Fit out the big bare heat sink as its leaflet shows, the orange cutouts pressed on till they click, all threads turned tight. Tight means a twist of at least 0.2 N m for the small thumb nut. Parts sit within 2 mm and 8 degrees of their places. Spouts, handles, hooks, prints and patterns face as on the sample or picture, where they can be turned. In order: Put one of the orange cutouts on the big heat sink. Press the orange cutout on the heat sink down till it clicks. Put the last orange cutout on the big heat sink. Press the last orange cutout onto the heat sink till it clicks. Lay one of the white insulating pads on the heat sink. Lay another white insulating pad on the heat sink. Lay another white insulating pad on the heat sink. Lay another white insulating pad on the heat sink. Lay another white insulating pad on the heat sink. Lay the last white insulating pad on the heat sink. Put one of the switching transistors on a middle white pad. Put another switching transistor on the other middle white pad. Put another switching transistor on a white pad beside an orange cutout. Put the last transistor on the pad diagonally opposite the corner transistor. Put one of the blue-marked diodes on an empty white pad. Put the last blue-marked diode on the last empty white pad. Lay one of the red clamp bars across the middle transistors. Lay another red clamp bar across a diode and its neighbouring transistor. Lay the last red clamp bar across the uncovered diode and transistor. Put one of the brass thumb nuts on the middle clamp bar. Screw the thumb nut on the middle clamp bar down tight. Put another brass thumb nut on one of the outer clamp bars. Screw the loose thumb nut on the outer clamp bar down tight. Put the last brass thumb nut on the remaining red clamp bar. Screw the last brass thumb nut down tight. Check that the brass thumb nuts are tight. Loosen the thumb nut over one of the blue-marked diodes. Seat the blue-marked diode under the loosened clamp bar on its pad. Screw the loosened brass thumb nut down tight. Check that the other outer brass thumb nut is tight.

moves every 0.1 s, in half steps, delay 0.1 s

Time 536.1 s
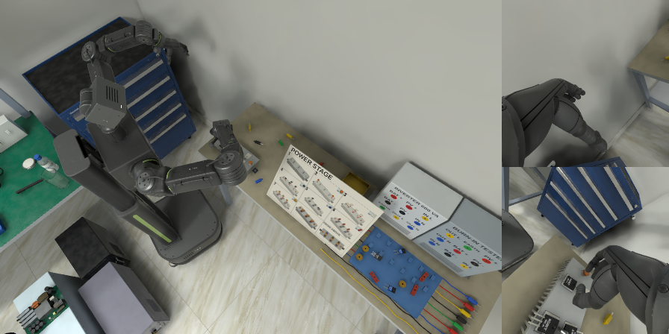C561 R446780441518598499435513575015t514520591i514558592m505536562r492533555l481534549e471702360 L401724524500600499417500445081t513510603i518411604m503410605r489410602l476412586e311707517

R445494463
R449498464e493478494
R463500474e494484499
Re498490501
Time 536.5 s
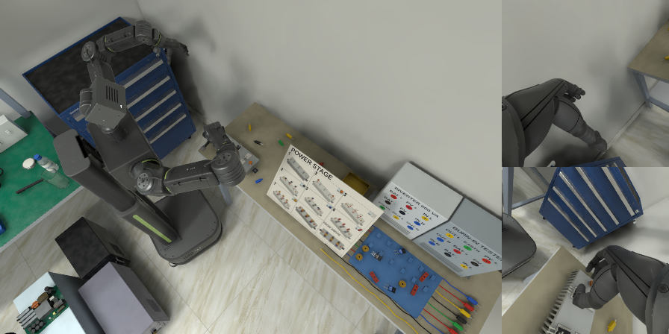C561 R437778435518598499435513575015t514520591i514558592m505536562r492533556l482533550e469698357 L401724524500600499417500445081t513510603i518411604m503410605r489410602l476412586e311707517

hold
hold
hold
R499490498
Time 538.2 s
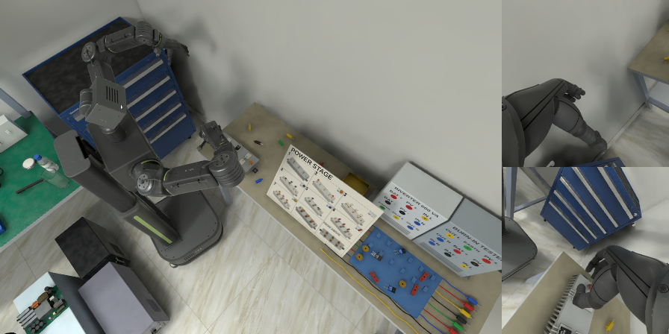C561 R436773432518598498435513575015t514520591i514558592m505536562r492533556l482533550e470695353 L402724523500600499417500445081t513510603i518411604m503410605r489410602l476412586e312707515

B502467504
B503462505
B503457506
B504452506
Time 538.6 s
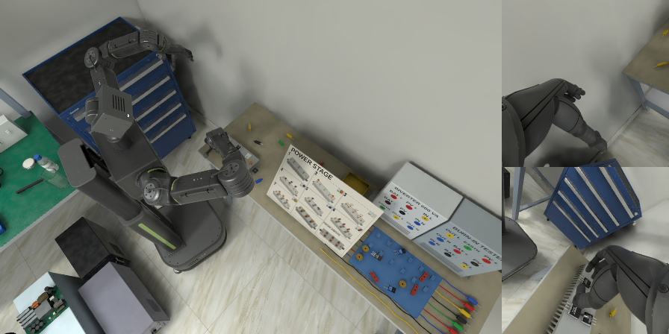C561 R444773422518598499434513574015t514520591i514558592m505536562r492533556l482533550e478695344 L409724513500600499417500444081t513510603i518411604m503410605r489410602l476412586e319707504

B504448507
B504443507
B504439508
B504435508
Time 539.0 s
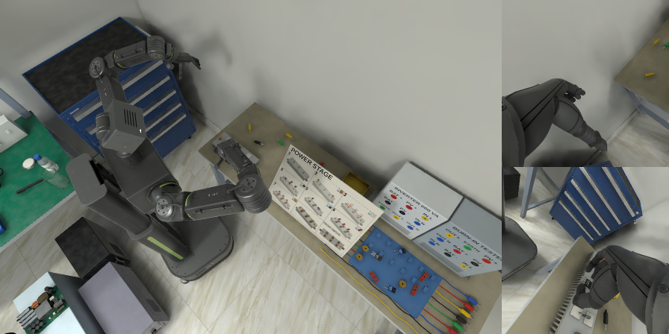C561 R454773410518598499433513573015t514520591i514558592m505536562r492533556l482533550e492695331 L418724500500600499418500442081t513510603i518411604m503410605r489410602l476412586e329707487

B505432509
B505429509
B506426510
B506424510
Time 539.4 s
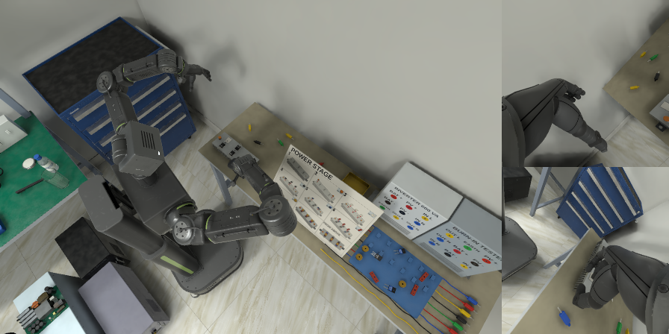C561 R472773388518598500431513571015t514520591i514558592m505536562r492533556l482533550e510695312 L433724477500600499420500440081t513510603i518411604m503410605r489410602l476412586e344707465

B506423510
B505422510
B506421510
B506421510
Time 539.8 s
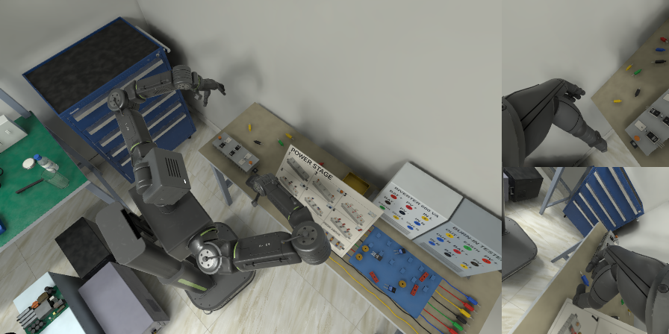C561 R492773367518598500429513569015t514520591i514558592m505536562r492533556l482533550e532695292 L451724455500600499422500438081t513510603i518411604m503410605r489410602l476412586e361707440

B506421510
B506422510
B506424510
B506426510
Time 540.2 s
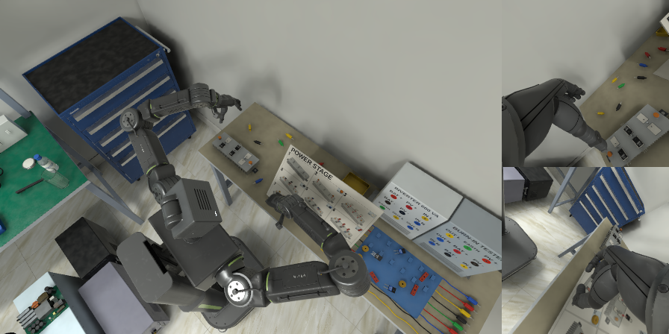C561 R513773345518598501427513567015t514520591i514558592m505536562r492533556l482533550e555695272 L469724432500600499423500436081t513510603i518411604m503410605r489410602l476412586e380707414

B505428510
B505430509
B505433508
B505437508
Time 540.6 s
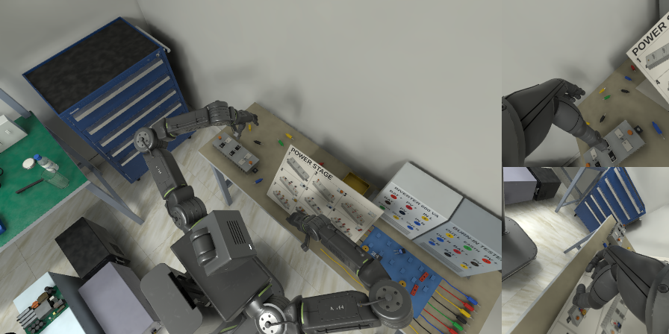C561 R532773326518598501425513565015t514520591i514558592m505536562r492533556l482533550e576695254 L486724412500600499425500434081t513510603i518411604m503410605r489410602l476412586e397707391

B504441508
B503445507
R498498499 B503450506
B503455506
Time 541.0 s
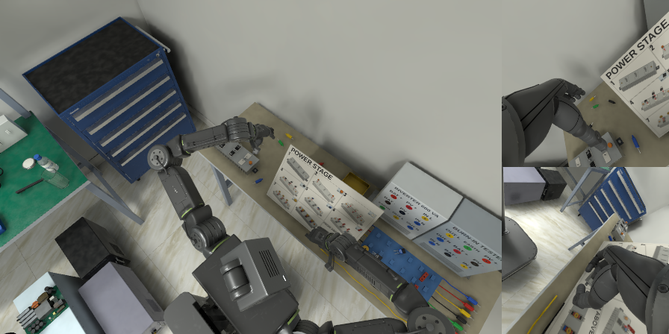C561 R549773311518598501424513563015t514520591i514558592m505536562r492533556l482533550e594695239 L501724395500600500427499432081t513510603i518411604m503410605r489410602l476412586e413707373

B503460505
B503465505
B502471504
B502477503
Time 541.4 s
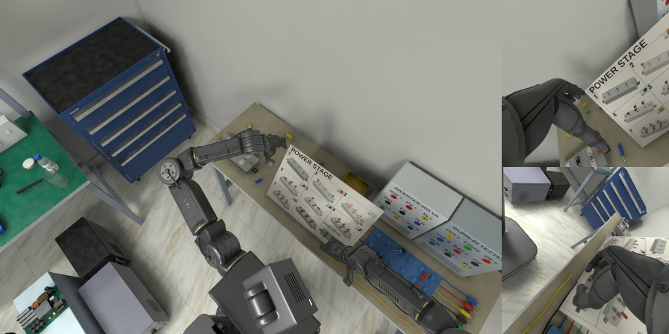C561 R560773301518598502423513562015t514520591i514558592m505536562r492533556l482533550e607695229 L510724385500600500428500431081t513510603i518411604m503410605r489410602l476412586e423707361

B501483502
B501489501
hold
hold
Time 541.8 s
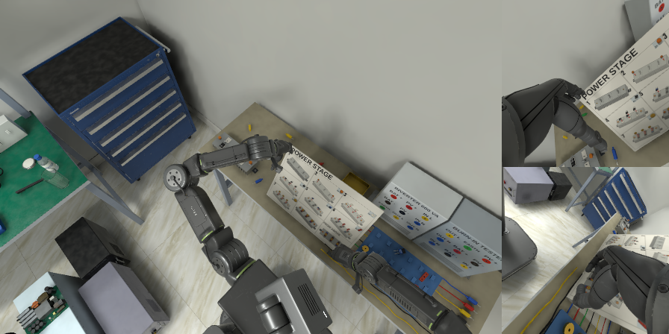C561 R566773295518598502422513562015t514520591i514558592m505536562r492533556l482533550e613695225 L516724379500600500428500430081t513510603i518411604m503410605r489410602l476412586e428707355

hold
hold
hold
hold
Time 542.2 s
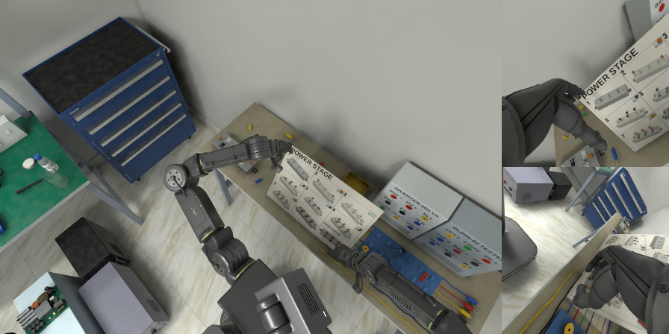C561 R566773296518598502422513562015t514520591i514558592m505536562r492533556l482533550e613695225 L516724379500600499428500430081t513510603i518411604m503410605r489410602l476412586e428707355

Rt502502500i500502501m500500501
Rt520512502i499515505m499500511r500500502l500500501
Rt536527497i501539504m498522537r499504524l500499509
Rt538542485i503549495m498566538r496535544l494515532
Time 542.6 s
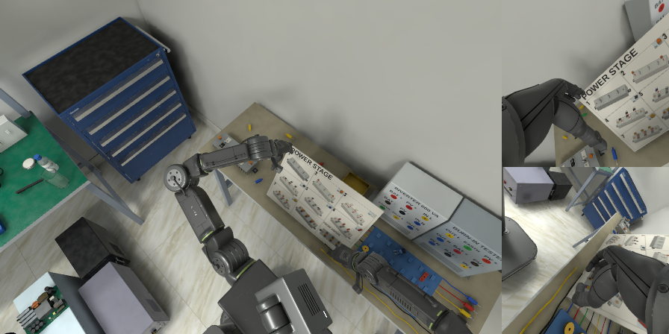C561 R566773295518598502422513562014t520523592i514563594m505536565r492533556l482533550e613695225 L516724379500600499428500430081t513510603i518411604m503410605r489410602l476412586e428707355

Rt521549474i508540487m499589509r494580528l485549533
Rt498544472i508524485m500570486r495582500l483567511
Rt490527481i506510492l487552492
Rt492510493i501500500m500504496r500510493l497522489
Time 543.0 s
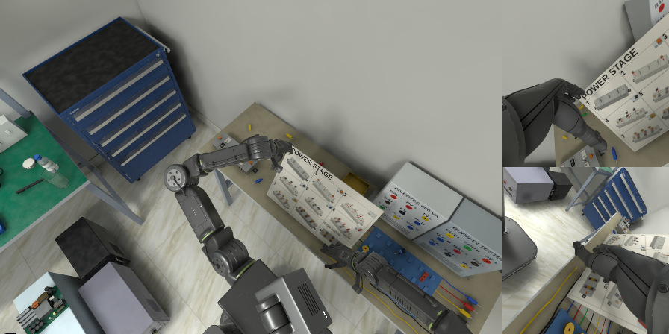C561 R566773295518598502422513562029t559576569i520615586m503620594r486603596l468576587e613695225 L516724379500600499428500430081t513510603i518411604m503410605r489410602l476412586e428707355

Rt496496505i495482515m500481512r500495504l500507494
Rt495484511i492456524m500445516r501465516l503488507
Rt487472511i493435518m501420490r504430500l509453509
Rt478465504i497444507m502434462r506428470l514436486
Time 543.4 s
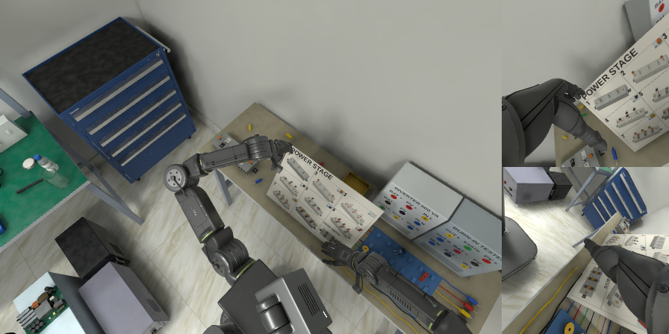C561 R566773295518598502422513562008t548580568i517600599m503603602r486606594l466597577e613695225 L516724379500600499428500430081t513510603i518411604m503410605r489410602l476412586e428707355

Rt476468496i500468499m503467460r505455458l512451467
Rt482478495l509481468
Rt490488496i501495499
Rr500500495l501500495
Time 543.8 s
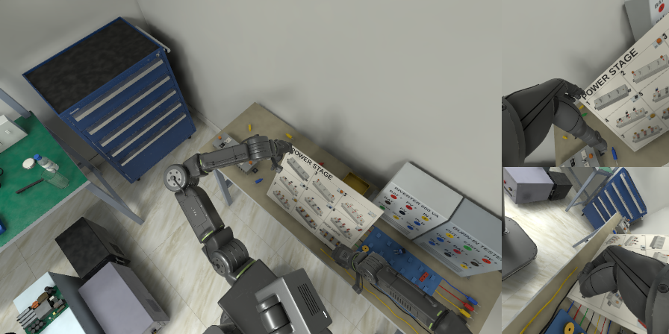C561 R566773295518598502422513562000t523542570i513546606m505537564r492534561l481532555e613695225 L516724379500600499428500430081t513510603i518411604m503410605r489410602l476412586e428707355

R507502499t498498499i501495499r500500496
R523506502501500503500
R545514508500500504500
R572524511498500508500
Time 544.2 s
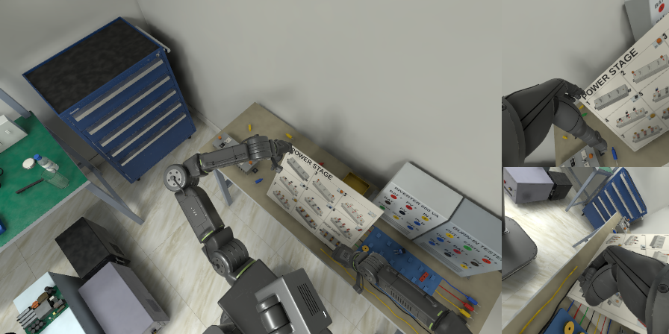C561 R567773296517598502422513562000t518538568i515541605m506537563r492533556l482532551e614696224 L516724379500600499428500430081t513510603i518411604m503410605r489410602l476412586e428707355

R597532519499500511500
R620538522499500513500
R632542524499502513500e516570485
R639544524499502513500e511566501
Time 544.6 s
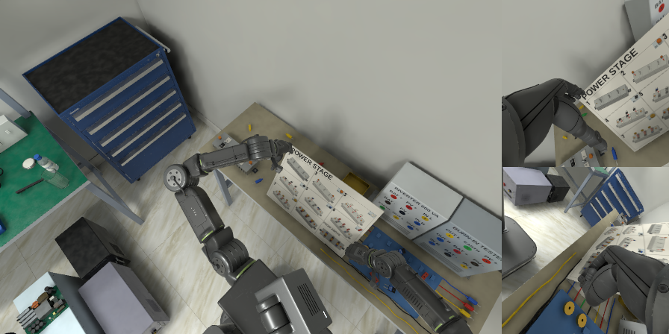C561 R581778299511599501422508561000t518538568i515541605m506537563r492533556l482532551e617707220 L516724379500600499428500430081t513510603i518411604m503410605r489410602l476412586e428707355

R632544524500502513500e507560514
R620540522501500512500
R599532519500500509500
R575524515500500504500
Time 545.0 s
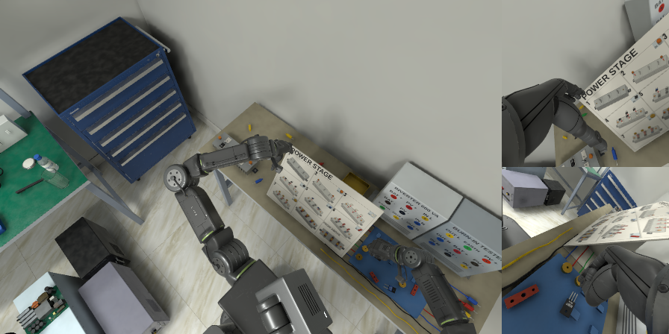C561 R604786303503600500422502562000t518538568i515541605m506537563r492533556l482532551e619718221 L516724379500600500428500430081t513510603i518411604m503410605r489410602l476412586e428707355

R549514509
R524508505500500500500
hold
hold
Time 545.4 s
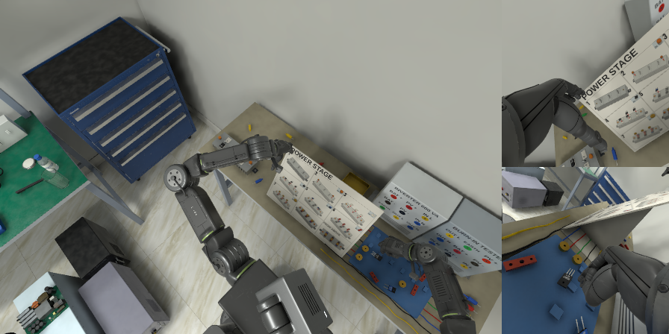C561 R614789305500600500422500562000t518538568i515541605m506537563r492533556l482532551e619723224 L516724379500600500428500430081t513510603i518411604m503410605r489410602l476412586e428707355

hold
R499508497
R498518499
R498526499
R500528500
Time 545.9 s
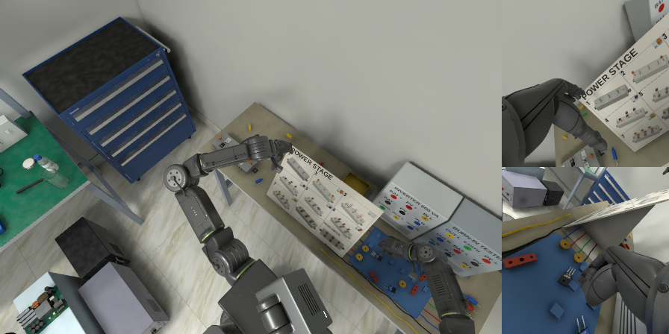C561 R614790305500600500422500562000t518538568i515541605m506537563r492533556l482532551e619724225 L516724379500600499428500430081t513510603i518411604m503410605r489410602l476412586e428707355

R499524497
R499518497
R497510497
R494506493
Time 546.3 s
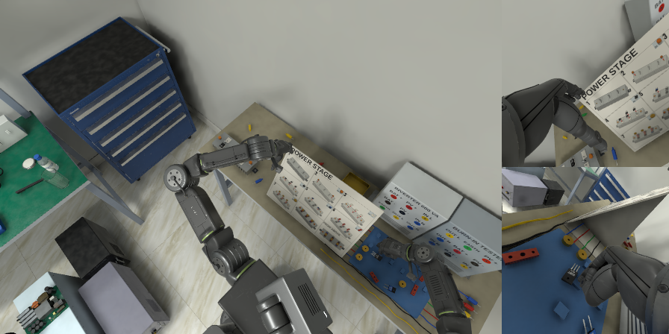C561 R614795306500600500421500562000t518538568i515541605m506537563r492533556l482532551e618726226 L516724379500600499428500430081t513510603i518411604m503410605r489410602l476412586e428707355

R493502490
R492500490e501492498
R492500490i500499500
R493498490
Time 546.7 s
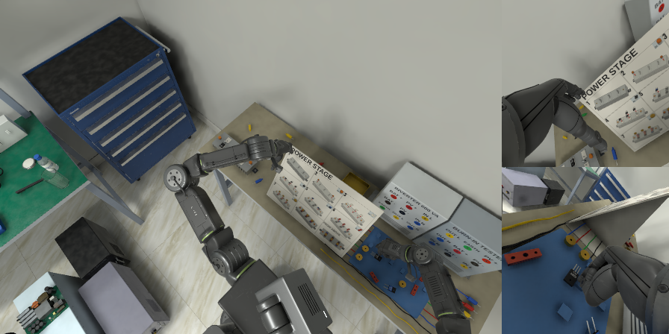C561 R614796305500600500422500562000t518538568i515540605m506537563r492533556l482532551e618726225 L516724379500600499428500430081t513510603i518411604m503410605r489410602l476412586e428707355

hold
R498492495i500501500
R499484497i500501500
R498476499
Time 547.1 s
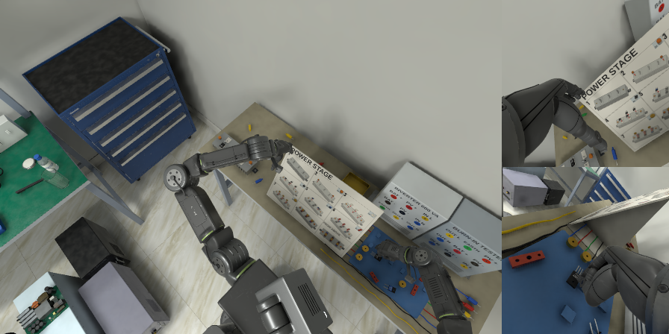C561 R613796304500600500422500562000t518537568i515539604m506537563r492533556l482532551e619725224 L516724379500600499428500430081t513510603i518411604m503410605r489410602l476412586e428707355

R498472499
R498472499i500501500
R499480497
Ri500501500
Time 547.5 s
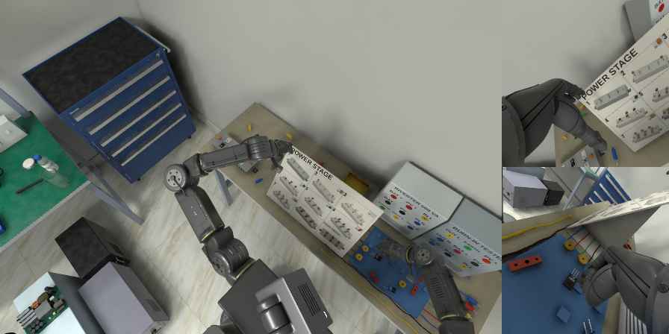C561 R613792304500600500422500562000t518537568i515538604m506537563r492533556l482532551e619723223 L516724379500600499428500430081t513510603i518411604m503410605r489410602l476412586e428707355

Ri499500500
hold
Ri500501500
Ri500502501
R494496493i500501500
R490492489
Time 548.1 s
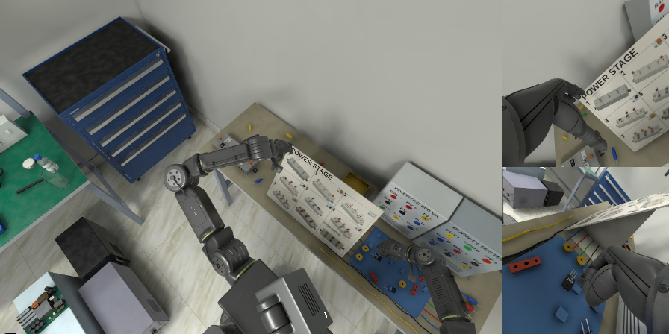C561 R613790304500600500422500562000t518537568i515539604m506537563r492533556l482532551e619723223 L516724379500600499428500430081t513510603i518411604m503410605r489410602l476412586e428707355

R490492489i500501500
R493494492
Ri500501500
hold
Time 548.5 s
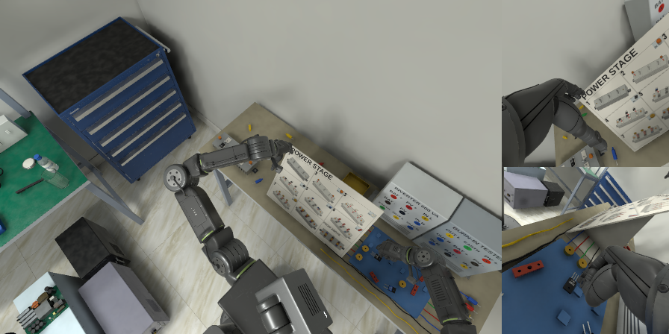C561 R611789302500600500421500562000t518537568i515538604m506537563r492533556l482532551e619722221 L516724379500600499428500430081t513510603i518411604m503410605r489410602l476412586e428707355

hold
R499508497i500501500
R499516497i499502501
R499526497
R500530500
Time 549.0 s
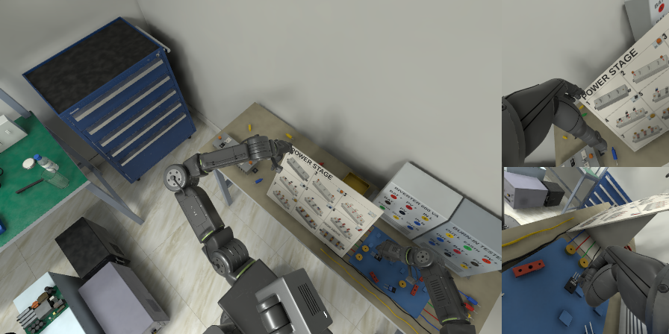C561 R611791302500600500422500562000t518537568i515538604m506537563r492533556l482532551e619723221 L516724379500600499428500430081t513510603i518411604m503410605r489410602l476412586e428707355

R500528500
R498526499
R499518497
R499514497
